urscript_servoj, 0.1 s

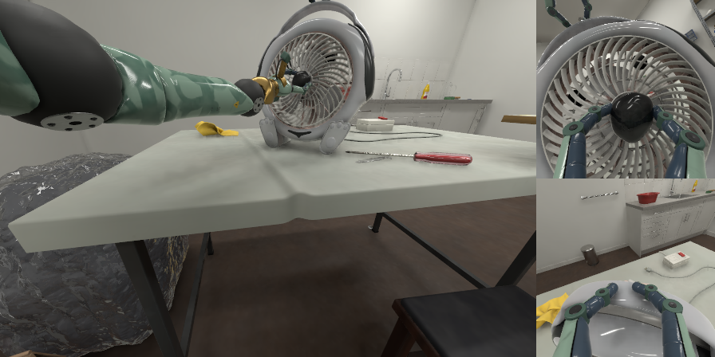R joints 106 10 -24 40 1 -70 116, 681 -245 1112, 86 -34 -38, -38 -92 -3, 13, tips 0 -13 96, 0 11 96. L joints 82 -4 -74 47 -138 -18 -103, 603 -180 934, 55 -79 28, -57 -60 -56, 35, tips 0 30 96, 0 -16 96. Torso joints 215. Head -10 23. Camera 130 -16 878, 90 -17 -39, -18 -98 0
servoj([1.8522, 0.1811, -0.4256, 0.6972, 0.0198, -1.2235, 2.0263]) # right
rq_move(215) # right
set_thumb([0.000, -0.013, 0.096]) # right
set_index([0.000, 0.011, 0.096]) # right
servoj([1.4273, -0.0656, -1.2843, 0.8163, -2.4014, -0.3194, -1.7958]) # left
rq_move(146) # left
set_thumb([0.000, 0.030, 0.096]) # left
set_index([0.000, -0.016, 0.096]) # left
set_torso([0.215])
set_head([-0.1806, 0.4006])

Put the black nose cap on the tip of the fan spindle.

servoj([1.8381, 0.1813, -0.4290, 0.6966, 0.0256, -1.2388, 2.0150]) # right
rq_move(217) # right
set_thumb([0.000, -0.012, 0.096]) # right
set_index([0.000, 0.011, 0.097]) # right
servoj([1.4241, -0.0613, -1.2782, 0.8277, -2.4004, -0.3111, -1.8032]) # left
rq_move(194) # left
set_thumb([0.000, 0.012, 0.094]) # left
set_index([0.000, 0.008, 0.085]) # left
set_torso([0.214])
